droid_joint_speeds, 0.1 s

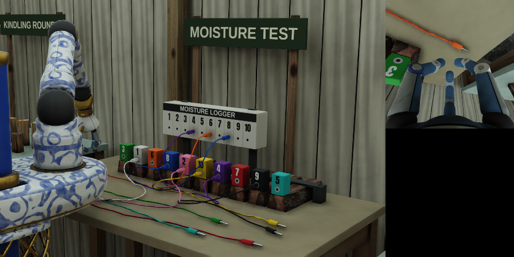R joints -49 47 -7 90 -1 26 -43, 506 392 881, 28 14 -95, 0 99 15, 22, tips 0 -19 147, 17 9 147, -17 10 146. Torso joints 564. Base. Camera -921 -1345 1364, 75 64 -18, 65 -76 1

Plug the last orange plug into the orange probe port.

[0.28, 0.35, 0.37, -0.73, -0.04, 0.73, -0.59, 0.84, 0.000, 0.000, 0.000, 0.000, 0.000, 0.000, 0.000, 0.000, 0.000, 0.000, 0.000, 0.000, 0.00]
